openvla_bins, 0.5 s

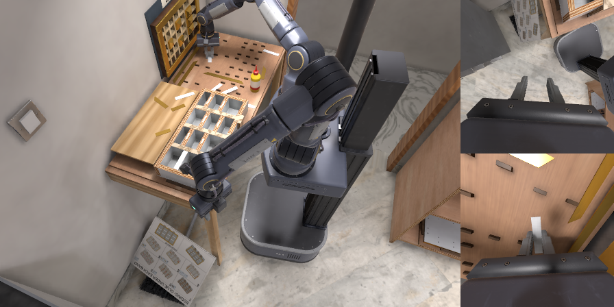R -108 -512 1604, 2 56 83, -100 6 -2, 17. L -49 166 889, 2 56 83, 72 -58 37, 40. Base. Camera 1879, -2 -56 -83

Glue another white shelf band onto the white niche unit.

128 121 117 128 128 128 26 128 128 128 128 128 128 92 128 128 128
